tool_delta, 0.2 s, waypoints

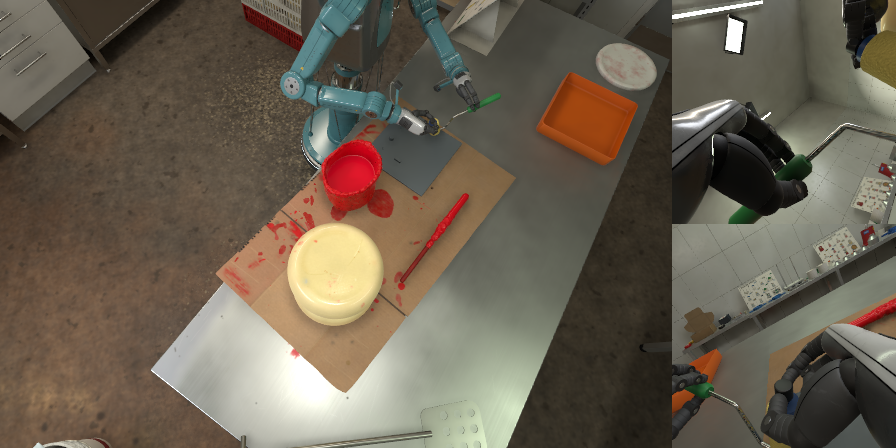R 375 1041 786, 85 35 39, 42 0 -91, 5, tips 18 33 106, 18 61 109, 7 45 62. L 509 1024 836, 43 26 -86, 32 85 42, 16, tips 15 -29 124, 21 -59 125, 4 -60 125. Base. Camera 1160, 3 93 36, 100 -4 0

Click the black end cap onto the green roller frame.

R500499500501500501503t500497499i500502499m500500501 L501500499500499500486t501479492i499514495m500508496 B500500500
